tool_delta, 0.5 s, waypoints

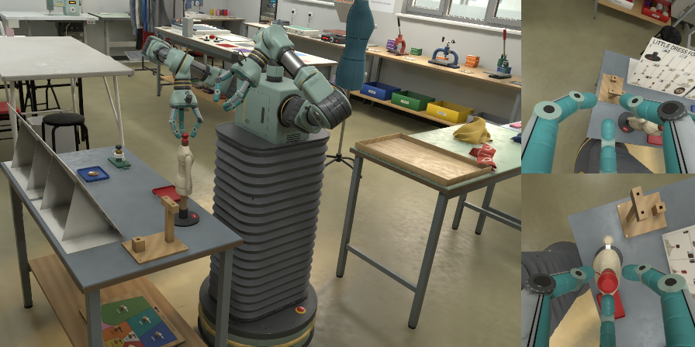R -216 552 1635, 11 95 -29, -98 16 14, 39, tips 0 -27 146, 24 14 147, -24 14 147. L -78 383 1444, -55 77 -34, -84 -49 24, 32, tips 0 24 146, 21 -12 146, -21 -12 146. Base. Camera 882, 3 38 92, 100 -8 0

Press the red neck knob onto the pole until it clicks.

R502487434500500500520t500489501i508505500m491505500 L500500500500500500501t500501500i500501500m501500500 B500500500
